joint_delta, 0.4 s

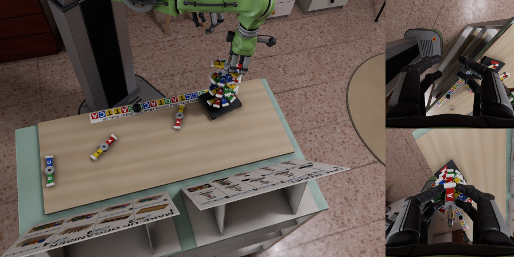R joints -32 32 44 26 134 129 -143, 555 98 238, -4 -1 -100, 61 -79 -2, 20, tips 18 -17 146, 18 18 146, -18 19 146, -18 -18 147. L joints 3 -53 72 92 126 144 -57, 334 199 193, 0 -4 -100, 100 2 0, 32, tips 18 24 147, 18 -24 147, -18 -24 147, -18 24 146. Torso joints 833. Base. Camera 907 -552 1063, -30 40 -87, 73 69 6

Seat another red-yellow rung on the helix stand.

R500499501500499501500512t501494500i500506500m500507500r500493500 Lt500500500i500500500m500499500r500501500 B500500500
